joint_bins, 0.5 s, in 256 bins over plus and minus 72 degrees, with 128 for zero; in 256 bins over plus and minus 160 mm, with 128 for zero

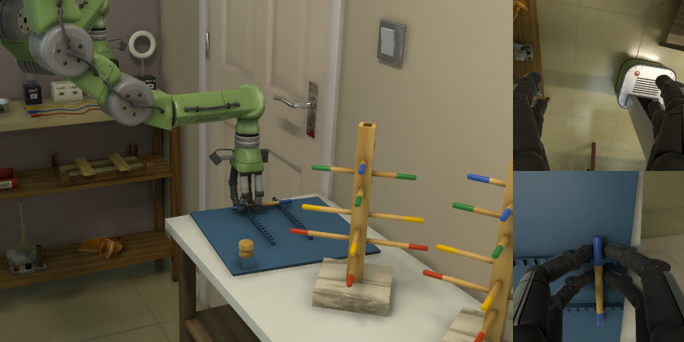R joints -7 8 28 53 146 107 68, 530 -140 32, -1 -1 -100, 9 100 -1, 14, tips 18 -15 146, 18 15 147, -18 15 147, -18 -15 146. L joints 48 -17 56 77 65 -154 114, 332 477 188, 0 0 -100, 13 -99 0, 126, tips 18 74 147, 18 -74 147, -18 -74 147, -18 74 147. Torso joints 827. Base. Camera -152 -1585 712, 41 84 -35, 90 -43 3

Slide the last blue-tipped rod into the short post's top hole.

128 129 127 127 129 127 129 9 128 131 128 128 124 127 128 123 127 128 132 128 128 128 128 128 128 128 128 255 128 128 128 128 128 128 128 128 128 128 128 128 128 128 128 128
